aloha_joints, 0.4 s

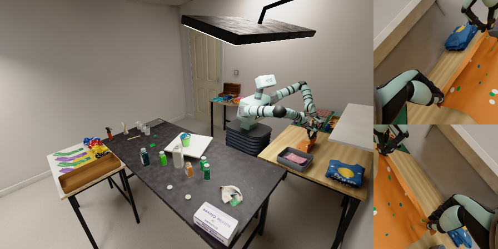R joints 112 32 -99 99 76 -68 108, 533 56 933, 6 2 -100, 95 30 6, 0, tips 12 30 105, 17 41 105, 5 39 106. L joints 117 83 -122 124 60 -46 93, 513 260 932, 6 -1 -100, -99 12 -7, 0, tips 12 -34 105, 17 -38 104, 1 -40 107. Torso joints 209. Base. Camera 908 -1463 1704, -74 53 -42, 61 79 -8
[2.044, 1.451, -2.134, 2.158, 1.051, -0.801, 1.631, 0.00, 0.012, -0.034, 0.105, 0.017, -0.038, 0.104, 0.001, -0.040, 0.107, 1.956, 0.567, -1.721, 1.729, 1.327, -1.178, 1.889, 0.00, 0.012, 0.030, 0.105, 0.017, 0.041, 0.105, 0.005, 0.039, 0.106, 0.209, 0.000, 0.000, 0.000]

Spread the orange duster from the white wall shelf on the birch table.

[2.031, 1.443, -2.129, 2.152, 1.034, -0.802, 1.645, 0.00, 0.015, -0.058, 0.095, 0.016, -0.026, 0.099, 0.005, -0.031, 0.101, 1.947, 0.564, -1.722, 1.723, 1.315, -1.174, 1.888, 0.00, 0.015, 0.055, 0.095, 0.015, 0.026, 0.097, 0.004, 0.031, 0.101, 0.209, 0.000, 0.000, 0.000]
